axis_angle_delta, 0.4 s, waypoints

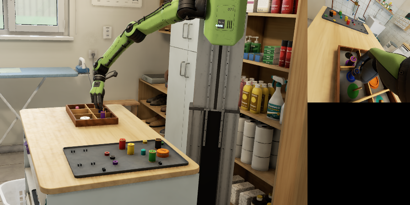R -23 -600 61, -1 9 -100, 100 -4 -1, 7, tips 13 32 124, 24 59 125, 5 51 122, -10 43 55. Base. Camera 1861 -76 574, -96 -12 -24, -14 99 5

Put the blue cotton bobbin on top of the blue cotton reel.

position: -0.1 -0.1 0.3; rotation: 0.00 0.06 1.00 4.5; gripper: 0.0; thumb: 0.4 2.4 -0.8; index: -0.2 -1.3 -0.4; middle: 0.0 -0.7 -0.3; ring: 0.0 0.0 0.0
base: 0.0 0.0 0.0
